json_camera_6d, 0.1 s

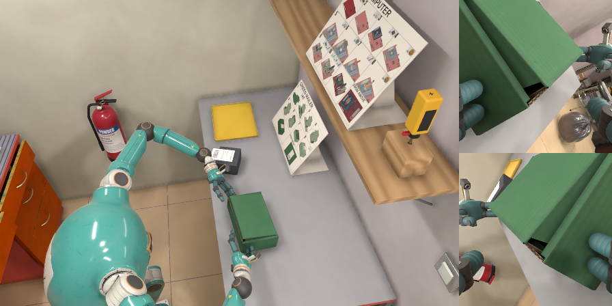R 47 359 1453, 2 -46 89, 64 69 34, 91, tips 0 -54 146, 12 53 146, -12 54 146. L -10 202 1606, 47 82 -33, -44 -10 -89, 90, tips 0 54 146, 12 -53 147, -12 -53 147. Base. Camera 1404, -5 -68 -73
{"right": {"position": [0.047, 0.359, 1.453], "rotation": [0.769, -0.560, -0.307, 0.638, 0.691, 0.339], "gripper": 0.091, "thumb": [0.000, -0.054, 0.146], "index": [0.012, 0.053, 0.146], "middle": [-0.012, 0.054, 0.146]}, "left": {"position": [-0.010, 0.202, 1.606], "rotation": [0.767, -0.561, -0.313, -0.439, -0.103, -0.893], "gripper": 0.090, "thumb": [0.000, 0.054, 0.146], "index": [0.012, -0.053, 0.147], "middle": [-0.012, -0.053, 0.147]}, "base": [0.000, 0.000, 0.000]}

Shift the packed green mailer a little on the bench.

{"right": {"position": [0.041, 0.362, 1.460], "rotation": [0.735, -0.581, -0.350, 0.677, 0.652, 0.340], "gripper": 0.075, "thumb": [0.000, -0.055, 0.146], "index": [0.012, 0.049, 0.147], "middle": [-0.012, 0.044, 0.148]}, "left": {"position": [-0.014, 0.213, 1.608], "rotation": [0.732, -0.584, -0.350, -0.490, -0.095, -0.866], "gripper": 0.075, "thumb": [0.000, 0.054, 0.145], "index": [0.012, -0.048, 0.147], "middle": [-0.012, -0.046, 0.147]}, "base": [0.000, 0.000, 0.000]}
